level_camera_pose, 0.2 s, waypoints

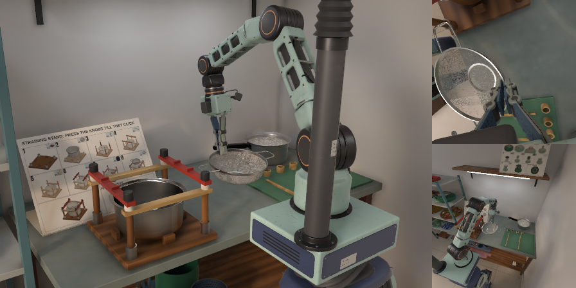R 24 507 1464, 14 97 -19, -55 23 80, 2. Base. Camera 1551, 0 32 95, 100 -1 0
R506627616514597481445523580002 B500500500

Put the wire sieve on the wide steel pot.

R504614615514597481445524580000
